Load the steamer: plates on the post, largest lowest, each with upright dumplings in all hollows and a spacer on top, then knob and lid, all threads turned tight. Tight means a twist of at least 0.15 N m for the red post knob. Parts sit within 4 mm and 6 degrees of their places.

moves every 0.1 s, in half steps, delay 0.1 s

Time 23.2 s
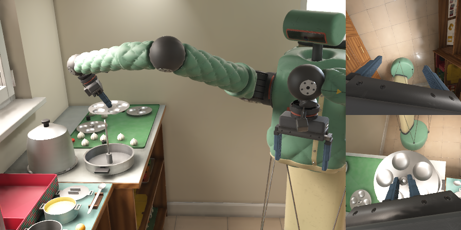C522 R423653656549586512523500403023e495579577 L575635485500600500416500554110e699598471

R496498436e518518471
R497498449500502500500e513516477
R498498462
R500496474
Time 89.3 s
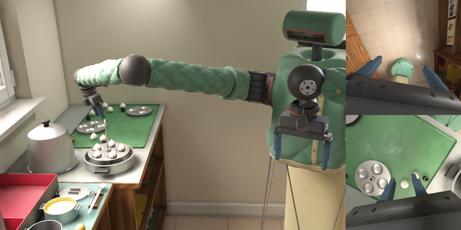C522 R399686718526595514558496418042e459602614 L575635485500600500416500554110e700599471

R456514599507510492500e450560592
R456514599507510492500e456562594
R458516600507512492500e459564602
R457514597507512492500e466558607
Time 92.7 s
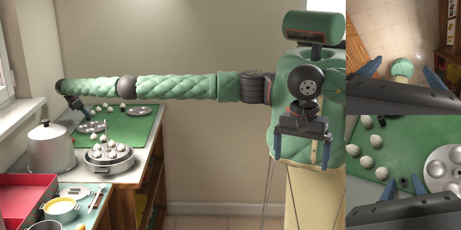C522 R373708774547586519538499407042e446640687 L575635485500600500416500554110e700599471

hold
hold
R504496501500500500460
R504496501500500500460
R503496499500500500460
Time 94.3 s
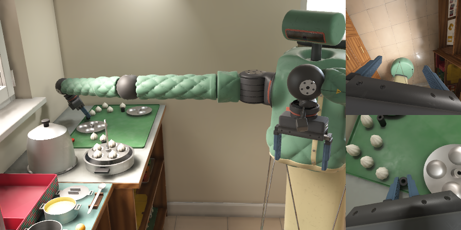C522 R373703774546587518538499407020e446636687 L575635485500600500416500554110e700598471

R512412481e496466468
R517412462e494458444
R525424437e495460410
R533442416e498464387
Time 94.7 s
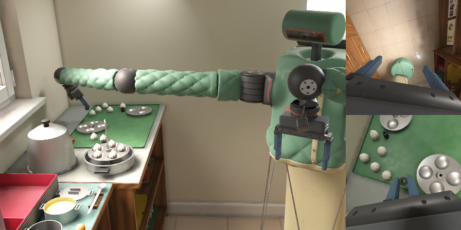C522 R375688768546587518538499408020e445626673 L575635485500600500416500554110e700599471

R537458403e501474378
R539464397501500498500e506478377
R541468398e513478380
R541468398
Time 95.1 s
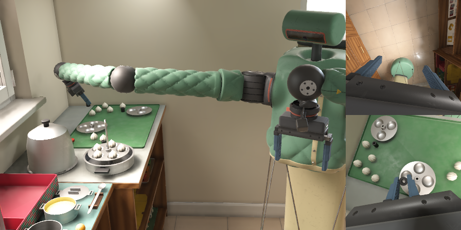C522 R383679746546587519538500408020e446618647 L575635485500600500416500554110e700598471

R541468398
R539466397
R539466397e533482397
R538466395e539480397
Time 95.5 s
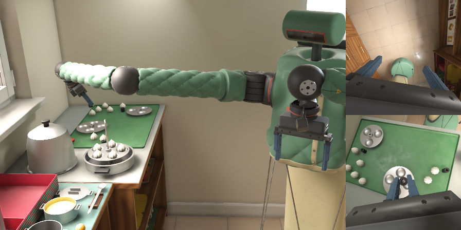C522 R391672724546587519538500408020e453613624 L575635485500600500416500554110e700598471

R540468395e538484405
R540468395e542490405
R539468397e545492408
R539468397e548490412
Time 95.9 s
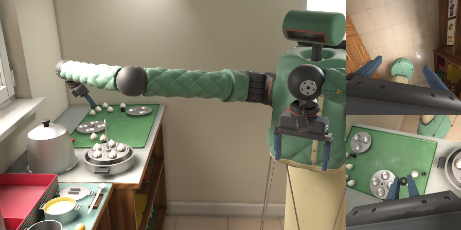C522 R398667705546587519538500408020e462608604 L575635485500600500416500554110e700598471

R539466397e551490415
R541466398e555492416
R539468397e558494420
R539468397e561492423
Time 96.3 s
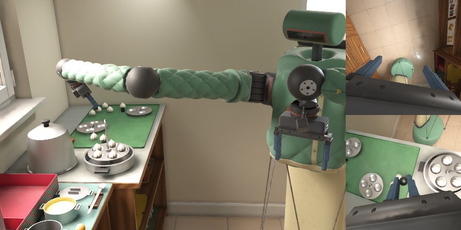C522 R406660683546587519538500408020e474604586 L575635485500600500416500554110e700598471

R538470401
R536472405
R532478420
R527482433
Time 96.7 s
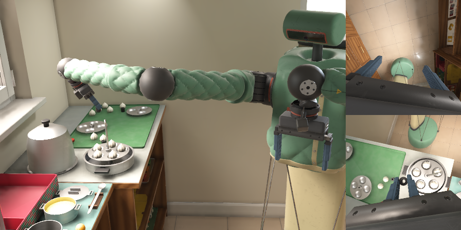C522 R413655662546587519538500408020e487602573 L575635485500600500416500554110e700598471

R519488454
R514490471e521500480
R510494487
R505494493
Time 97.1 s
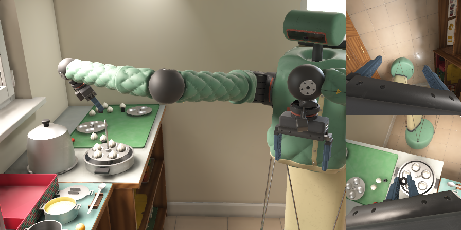C522 R417653653546587519538500408020e491601568 L575635485500600500416500554110e700598471

hold
hold
hold
hold
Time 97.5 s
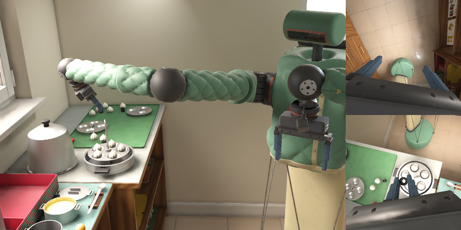C522 R416653653546587519538500408020e492601568 L575635485500600500416500554110e700598471

hold
R503496503
R502496505
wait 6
R507498492
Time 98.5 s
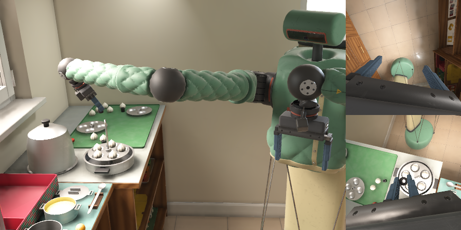C522 R416653653546587519538500408020e491601568 L575635485500600500416500554110e700598471

R511500483
R518502471
R523502464
R522500466
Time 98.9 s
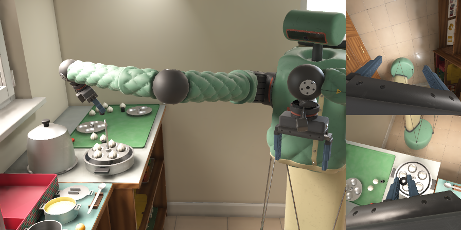C522 R419654647546587519538500408020e496602564 L575635485500600500416500554110e700598471

R518500471
R512500481
R507500488
R504504495
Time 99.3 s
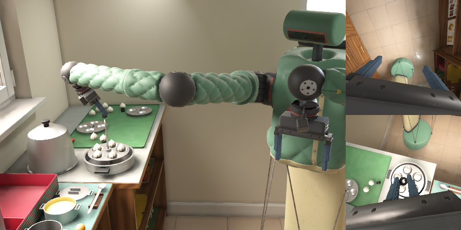C522 R422655643546587519538500408020e499603561 L575635485500600500416500554110e700598471

R503508499
R503512503
R503516503
R501518503e496514499
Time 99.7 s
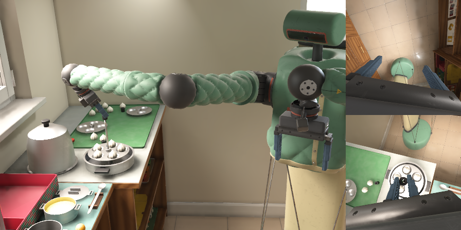C522 R422658643546587519538500408020e499605561 L575635485500600500416500554110e700598471

R502524501
R502540501
R502558501
R502574501
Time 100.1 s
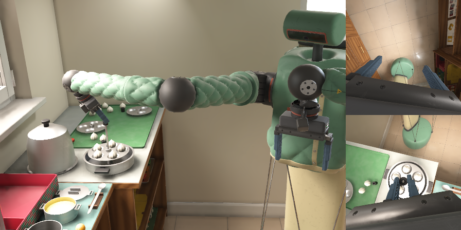C522 R422666642546587519538500408020e498609560 L575635485500600500416500554110e700598471

R502582501e491550494
R502578501e491548496
R504570501e493546495
R502554501e495540496
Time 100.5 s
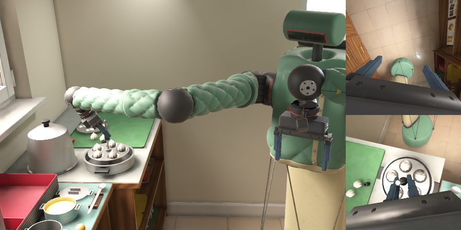C522 R422683643547586519538500408020e497618559 L575635485500600500416500554110e700598471

R502538501e494530500
R502524501
R502516501500500500516
hold
